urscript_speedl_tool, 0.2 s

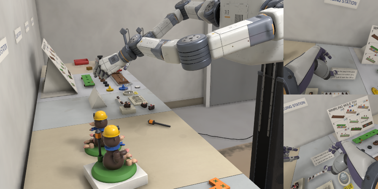R -127 316 1427, -29 64 -71, -93 0 38, 54, tips 15 12 124, 24 81 125, 7 82 125, -10 40 66, -22 39 60. L -185 305 1253, -38 71 59, 84 0 54, 31, tips 15 -15 125, 15 -78 126, 6 -44 74, -10 -40 66, -22 -39 60. Base. Camera 470, -1 31 95, 100 4 0

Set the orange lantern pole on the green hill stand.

speedl(in_tool([0.000, 0.000, 0.000, 0.00, 0.00, 0.00]), a=5) # right
rq_move(110) # right
set_thumb([0.000, 0.000, 0.000]) # right
set_index([0.000, 0.000, 0.000]) # right
set_middle([0.000, 0.000, 0.000]) # right
set_ring([0.000, 0.000, 0.000]) # right
set_little([0.000, 0.000, 0.000]) # right
speedl(in_tool([0.000, 0.000, 0.000, 0.00, 0.00, 0.00]), a=5) # left
rq_move(172) # left
set_thumb([0.000, 0.000, 0.000]) # left
set_index([0.000, 0.000, 0.000]) # left
set_middle([0.000, 0.000, 0.000]) # left
set_ring([0.000, 0.000, 0.000]) # left
set_little([0.000, 0.000, 0.000]) # left
set_base([-0.002, -0.018, -0.05])
